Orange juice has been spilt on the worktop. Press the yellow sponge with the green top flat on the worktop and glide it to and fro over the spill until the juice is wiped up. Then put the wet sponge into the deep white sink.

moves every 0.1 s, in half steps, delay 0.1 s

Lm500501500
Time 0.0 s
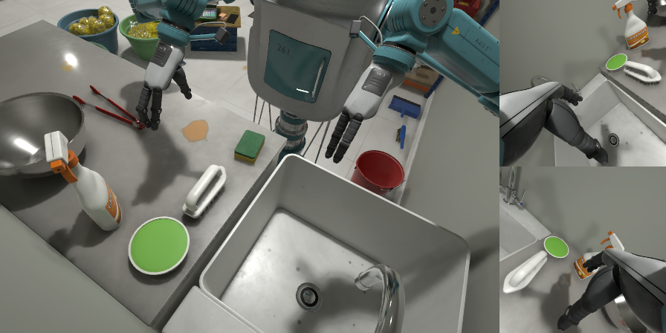C554 R462600363500600500448500415096t515488623i521606624m504606625e437579441 L551590341500600500552500585096t515512623i521394624m504394625e631571352

R498498507 L494506506500506500500t500496501i500505501m500505500
R494496519 L485514513500514500500
R487494532 L474524523500524500500t500496501i500505501m500505500
R483490544 L463532533500532500500t500496501i500503500m500501500
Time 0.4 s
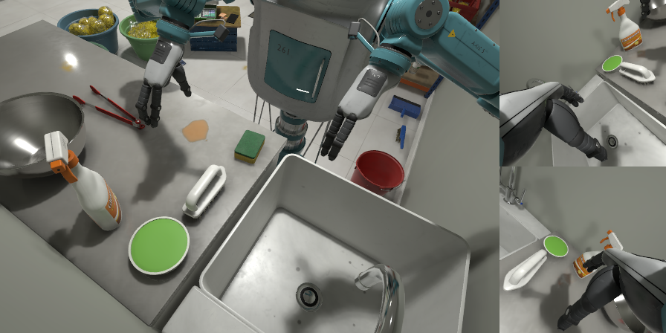C554 R461599366500600500448500415096t515488623i521606624m504606625e436579442 L549592342500600500558500581095t515508624i521399625m504398625e631572352

R481488551 L458536539500538500500t500488502i500507501m500503500
R479488551 L456538540500540500500t500497500i500502500m500503500
R481490551 L456538540500540500500t500492501i500505501m500504500
R481490551 L458538539500538500500t500481501i500513501m500508500
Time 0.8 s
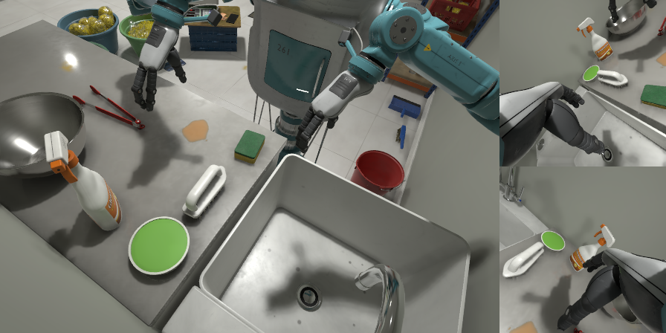C554 R457597376500600500448499415096t515488623i521606624m504606625e431579451 L540600350500600500578500563083t515501625i521404626m504402625e627576350

R481488551 L458538539501538502500t500503499i500498499m500501500
R481488551 L458538539501538502500m500498500
R481488551 L457538537500540500500
R481488551 L456538538500540500500
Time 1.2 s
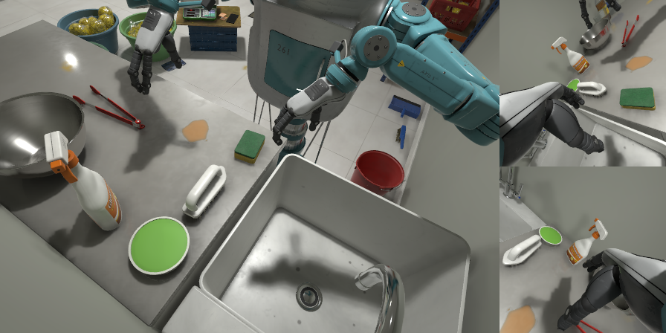C554 R453595387500600499448499415096t515488623i521606624m504606625e427579460 L531608359500600500592500539082t515501625i521404625m504404625e622581349

R481490551 L456540540500538500500i500499500e466518494
R481490551 L458540539500538500500
R481488551 L459540537501538502500
R481488551 L459542537503540501500
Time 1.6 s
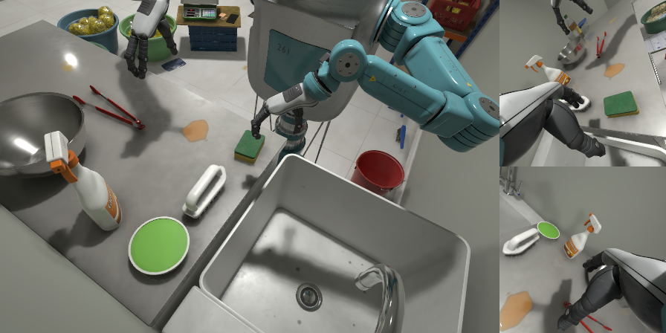C554 R449592397500600499448499415096t515488623i521606624m504606625e425579470 L522616367500600499599500511086t515503624i521402625m504403625e615585347

R481488551 L461544536500540500500
R481488551 L463546535500538500500
R481488551 L464548533500538500500
R481490551 L464550531500538500500
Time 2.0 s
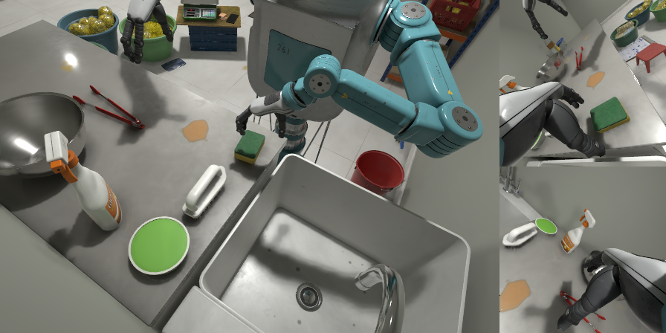C554 R445590408500600499448499415096t515488623i521606624m504606625e423578482 L514626374500600500598500482086t515504624i521403625m504403625e606591347

R483490544 L469544527501530502500
R486492534 L478534522501518502500
R492494520 L487522513500508500500
R496498508
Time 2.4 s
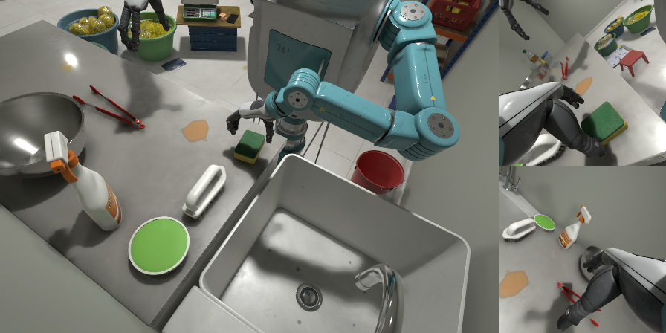C554 R441588417500600500448500415096t515488623i521606624m504606625e424576493 L508634379500600500593500464086t515504624i521403625m504403625e599596349

hold
hold
L500502500t500499500i500501500m500501500
L503518501t500497500i500503500
